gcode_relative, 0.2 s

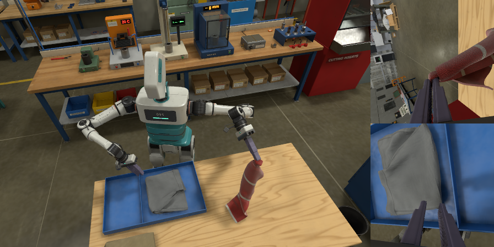R 414 -112 140, -2 42 -91, 2 -91 -42, 24. L 444 570 435, 74 47 -49, -44 -21 -87, 4. Base. Camera 1172 340 1386, -70 -12 -70, -13 99 -4

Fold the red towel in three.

T2 G91 G1 X-15.7 Y-0.5 Z26.1 A1.7 B-2.4 C0.6 S5.4
